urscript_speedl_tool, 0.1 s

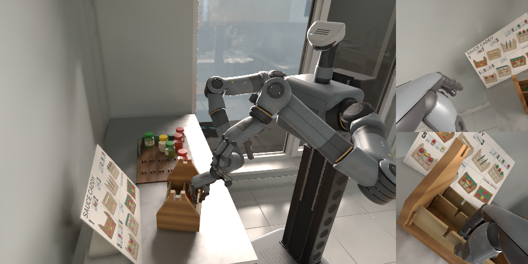R 18 753 868, -8 100 1, -100 -8 5, 1, tips 17 38 123, 24 56 125, 6 55 125, -13 42 57. L 112 413 647, 0 100 0, 90 0 43, 96, tips 17 13 122, 29 -106 123, 6 -107 125, -18 -107 121. Camera 811, 1 45 89, 100 -2 0

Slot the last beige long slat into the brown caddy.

speedl(in_tool([0.000, -0.002, 0.018, 0.00, 0.00, 0.00]), a=5) # right
rq_move(255) # right
set_thumb([0.000, 0.000, 0.000]) # right
set_index([0.000, 0.000, 0.000]) # right
set_middle([0.000, 0.000, 0.000]) # right
set_ring([0.000, 0.000, 0.000]) # right
speedl(in_tool([0.000, 0.000, 0.000, 0.00, 0.00, 0.00]), a=5) # left
rq_move(0) # left
set_thumb([0.000, 0.000, 0.000]) # left
set_index([0.000, 0.000, 0.000]) # left
set_middle([0.000, 0.000, 0.000]) # left
set_ring([0.000, 0.000, 0.000]) # left
